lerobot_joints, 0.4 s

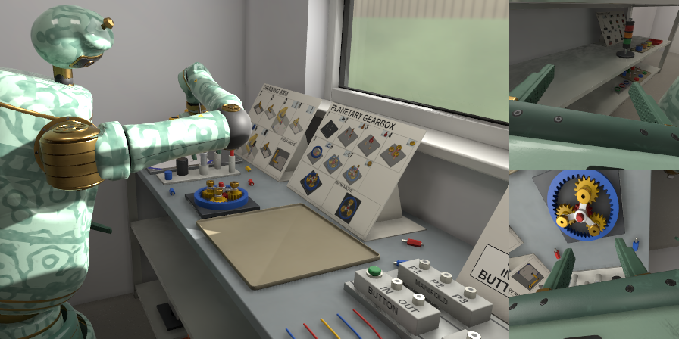R joints 110 0 -78 88 -136 115 146, 513 95 916, 18 14 -97, -98 13 -16, 60. L joints -33 20 20 88 164 -89 59, 232 310 607, 69 -72 -7, -71 -66 -25, 110. Torso joints 162. Base. Camera 24 -1100 1276, 45 84 -30, 88 -47 1
{"right_j1.pos": 109.9, "right_j2.pos": 0.2, "right_j3.pos": -77.7, "right_j4.pos": 88.4, "right_j5.pos": -136.2, "right_j6.pos": 115.1, "right_j7.pos": 145.7, "right_grip.pos": 54, "left_j1.pos": -33.0, "left_j2.pos": 19.7, "left_j3.pos": 19.7, "left_j4.pos": 88.2, "left_j5.pos": 163.8, "left_j6.pos": -89.1, "left_j7.pos": 58.9, "left_grip.pos": 100, "t1.pos": 162.3, "forward.pos": 0.0, "left.pos": 0.0, "turn_left.pos": 0.0}

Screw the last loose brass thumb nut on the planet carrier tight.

{"right_j1.pos": 109.6, "right_j2.pos": 3.1, "right_j3.pos": -76.8, "right_j4.pos": 94.4, "right_j5.pos": -137.0, "right_j6.pos": 112.9, "right_j7.pos": 144.6, "right_grip.pos": 54, "left_j1.pos": -33.1, "left_j2.pos": 19.7, "left_j3.pos": 19.7, "left_j4.pos": 88.2, "left_j5.pos": 163.8, "left_j6.pos": -89.1, "left_j7.pos": 58.9, "left_grip.pos": 100, "t1.pos": 162.3, "forward.pos": 0.0, "left.pos": 0.0, "turn_left.pos": 0.0}
